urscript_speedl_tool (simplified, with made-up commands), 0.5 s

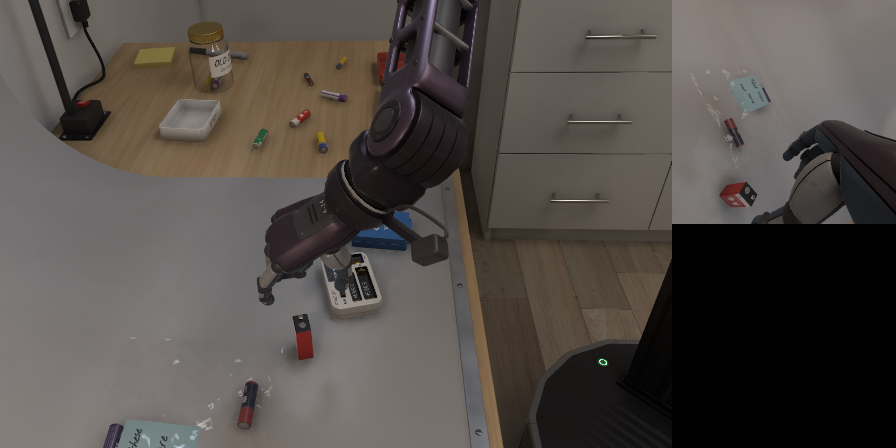R -47 437 448, -6 97 25, -97 0 -23, 41, tips 13 3 104, 13 76 105, 5 37 63, -8 34 56, -18 33 50. Camera 547, -2 62 78, 100 4 0

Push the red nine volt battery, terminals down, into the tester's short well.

speedl(in_tool([0.002, 0.002, 0.037, 0.00, 0.00, 0.00]), a=5)
rq_move(162)
set_thumb([0.000, 0.018, 0.001])
set_index([0.000, -0.020, 0.000])
set_middle([0.000, 0.000, 0.000])
set_ring([0.000, 0.000, 0.000])
set_little([0.000, 0.000, 0.000])
